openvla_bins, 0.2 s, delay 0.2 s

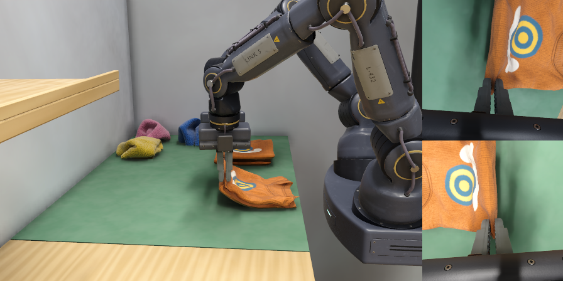R 32 46 1145, 2 99 13, -100 2 0, 7. L 31 80 1015, 2 93 36, 100 -2 0, 5. Base. Camera 1192, -2 -97 -25

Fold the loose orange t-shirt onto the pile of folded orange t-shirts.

132 115 125 128 127 128 18 132 114 124 128 126 128 5 128 128 128
